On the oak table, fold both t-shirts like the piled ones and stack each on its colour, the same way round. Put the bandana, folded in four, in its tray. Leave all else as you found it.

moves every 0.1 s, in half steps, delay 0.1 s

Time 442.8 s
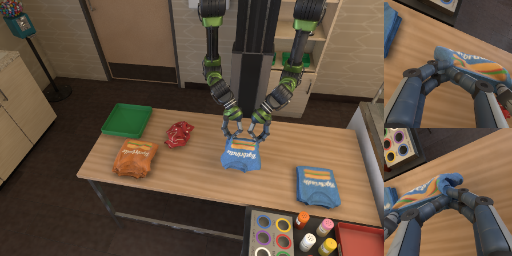C547 R533734452493590456412515544000t500495641i512506643m488506644e517719564 L562734445487590458401485499000t500503641i512494644m488500642e622718540

R494462476486500503500 L496460474486500503500
R494464476486500503500 L494464476486498503500
R496464476486500503500 L494464476488498503500
R496464474488500501500 L494464474488500503500
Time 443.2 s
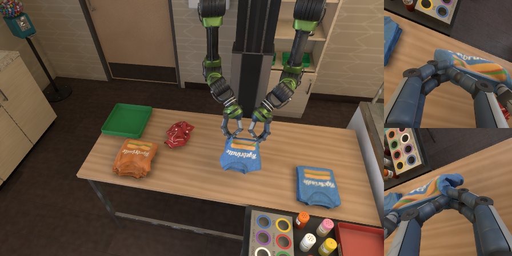C547 R532728447492586450411517543000t500495641i512506643m488506644e517718561 L561728440485586452401483499000t500503641i512494644m488500642e621718538

R496464474488500501500 L494464474488500503500
R494464474488502501500t500520488 L496466474488500503500
R494468476488502503500 L496468476488500503500
R497476484 L497476484
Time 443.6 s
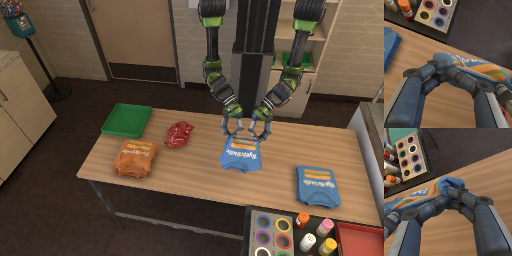C547 R531723443491583445411519542000t500495641i512506643m488506644e518718559 L560723436484583447402481500000t500503641i512494644m488500642e620718536

L497486492494500501500
hold
hold
hold
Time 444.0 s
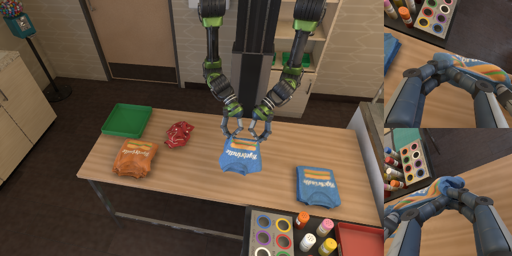C547 R530720441490581442412519542000t500495641i512506643m488506644e518718557 L560720434483581444402481501000t500503641i512494644m488500642e620718534

hold
hold
hold
R500498502
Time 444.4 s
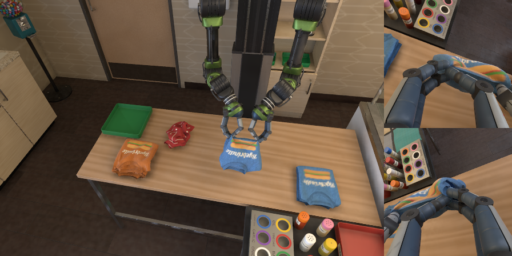C547 R530720441490581442411519542000t500495641i512506643m488506644e518718557 L560720434484581444402481501000t500503641i512494644m488500642e620718534

hold
hold
hold
hold
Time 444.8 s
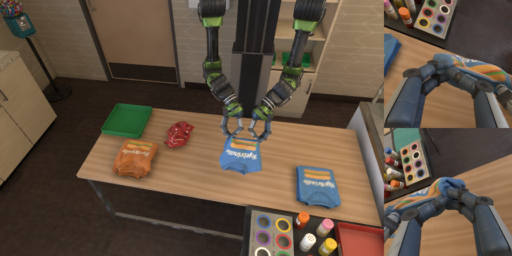C547 R530720441490581442411519542000t500495641i512506643m488506644e518718557 L560720434484581444402481501000t500503641i512494644m488500642e620718534

hold
hold
hold
hold
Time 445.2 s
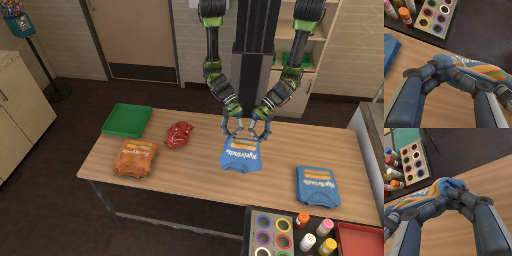C547 R530720441490581442411519542000t500495641i512506643m488506644e518718557 L560720434484581444402481501000t500503641i512494644m488500642e620718534

hold
hold
hold
hold
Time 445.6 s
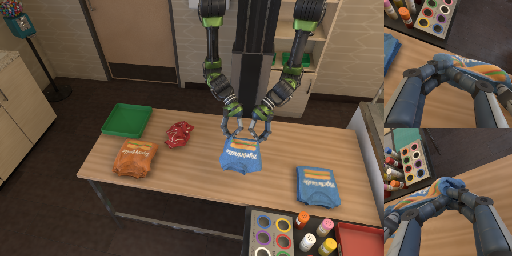C547 R530720441490581442411519542000t500495641i512506643m488506644e518718557 L560720434484581444402481501000t500503641i512494644m488500642e620718534

hold
hold
hold
hold
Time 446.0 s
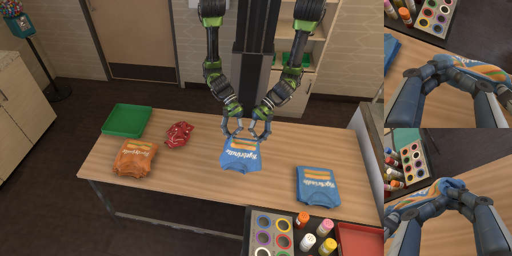C547 R530720441490581442411519542000t500495641i512506643m488506644e518718557 L560720434484581444402481501000t500503641i512494644m488500642e620718534

hold
hold
hold
hold
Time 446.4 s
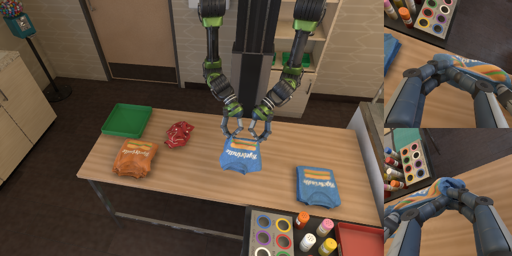C547 R530720441490581442411519542000t500495641i512506643m488506644e518718557 L560720434484581444402481501000t500503641i512494644m488500642e620718534

B500506500
B500517500
B500529500
B500541500
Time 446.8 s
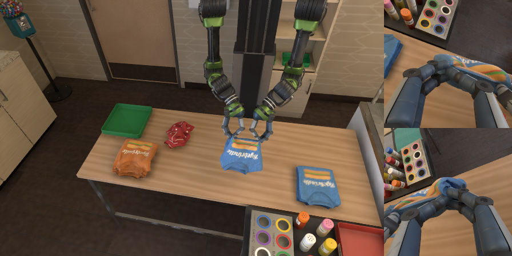C547 R535720440490581442412520542000t500495641i512506643m488506644e524718556 L564720433484581444402481501000t500503641i512494644m488500642e626718533

B501551501
B501557501
B500560500
B500561500
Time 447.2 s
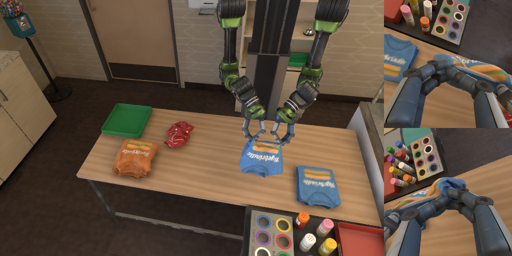C547 R557720434490581442411519542000t500495641i512506643m488506644e540718552 L586720428484581444402481501000t500503641i512494644m488500642e642718529

L496496504 B501559500
R496498504 B501554501
B500547501
B500537500
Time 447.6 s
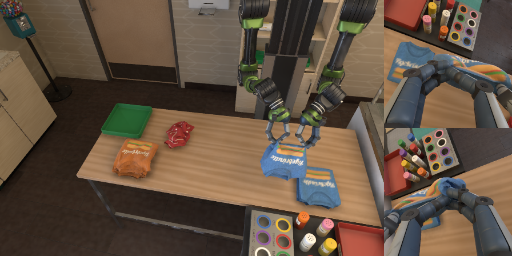C547 R581720429490581442411519542000t500495641i512506643m488506644e565718546 L610720422483581444402481501000t500503641i512494644m488500642e667718523

B500525500
B500513500
hold
hold
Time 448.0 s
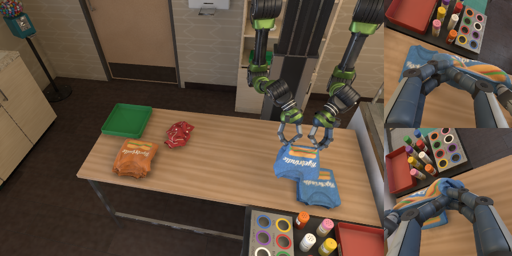C547 R590720427490581442411519542000t500495641i512506643m488506644e576718544 L620720420483581444402480501000t500503641i512494644m488500642e678718521

hold
hold
hold
hold
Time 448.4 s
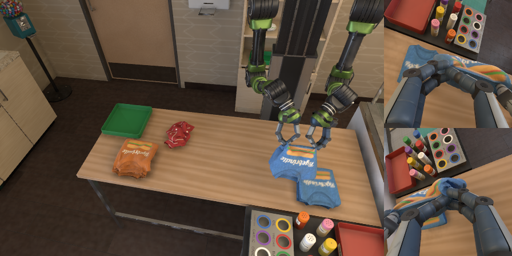C547 R589720427490581442411519542000t500495641i512506643m488506644e576718544 L618720420484581444402481501000t500503641i512494644m488500642e678718521

hold
hold
hold
hold
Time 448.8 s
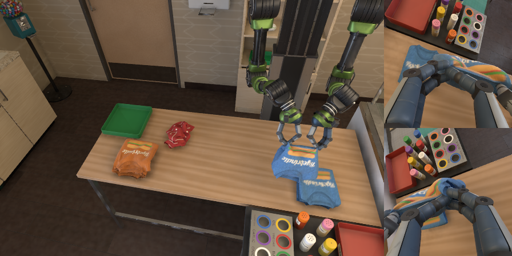C547 R590720427490581442411519542000t500495641i512506643m488506644e576718544 L619720420484581444402481501000t500503641i512494644m488500642e678718521

hold
hold
hold
R511498493 L509498493
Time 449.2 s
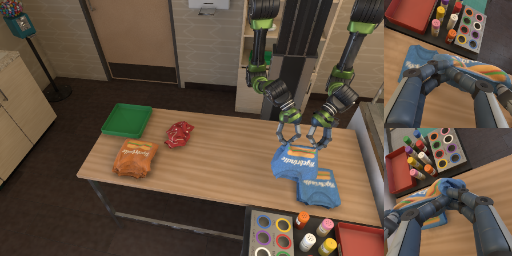C547 R589720427490581442411519542000t500495641i512506643m488506644e576718544 L619720420484581444402481501000t500503641i512494644m488500642e678718521

R519498484 L519498484
R526498476 L528498475
R530498473 L530498473
R532498471 L532498473
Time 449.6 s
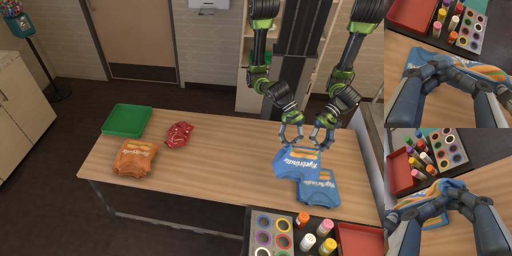C547 R592720424490581442411519542000t500495641i512506643m488506644e577718542 L621720418484581444402481501000t500503641i512494644m488500642e678718520

R532498473 L532498473
R532498473 L532498473
R532498473 L532498473
R530498473 L532498473
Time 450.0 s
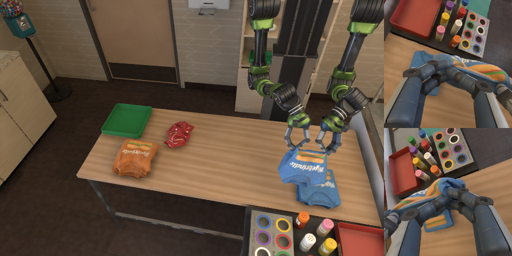C547 R597720420490581442411519542000t500495641i512506643m488506644e578717537 L626720413484581444402481501000t500503641i512494644m488500642e678717517

R532496471 L530498471
R532498473 L532498471
R532498471 L530498471
R530498473 L532498473
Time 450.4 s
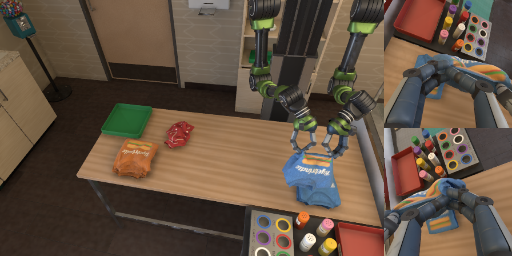C547 R602720414490581442411519542000t500495641i512506643m488506644e580715531 L632720407484581444402481501000t500503641i512494644m488500642e679717513

R530498473 L530498473
R530496473 L530498473
R530498473 L530498473
R532496471 L532496473
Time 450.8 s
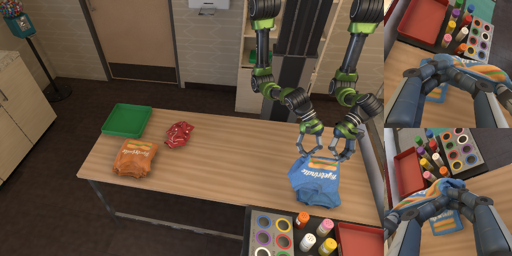C547 R607720410490581442411519542000t500495641i512506643m488506644e581714528 L636720403484581444402481501000t500503641i512494644m488500642e679716511

R530498473 L532498473
R530498473 L532496471
R530498473 L530498473
R530498473 L530498473
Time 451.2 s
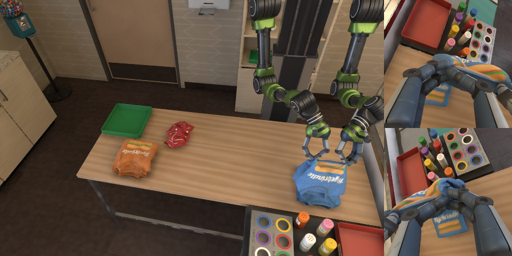C547 R611720405490581442411519542000t500495641i512506643m488506644e583713523 L641720399484581444402481501000t500503641i512494644m488500642e680715507

R530496471 L530498473
R530498473 L530498473
R530496473 L530498473
R521498482 L521496482
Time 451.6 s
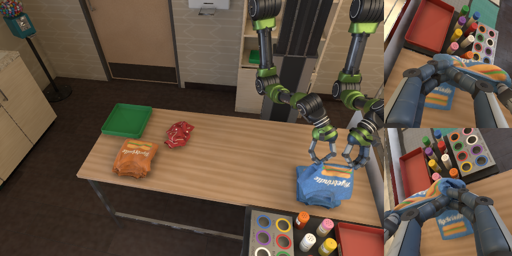C547 R616720400490581442411519542000t500495641i512506643m488506644e586710518 L646720394484581444402481501000t500503641i512494644m488500642e681714504

R511496491
hold
L500498502
hold
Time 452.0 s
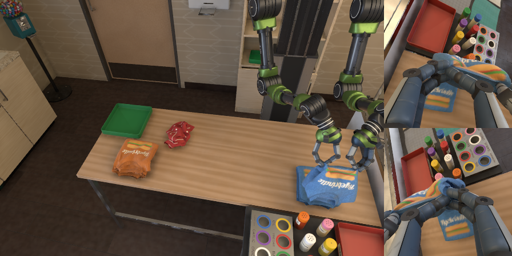C547 R618720398490581442411519542000t500495641i512506643m488506644e587709516 L648720392484581444402481501000t500503641i512494644m488500642e681714502

hold
hold
hold
hold
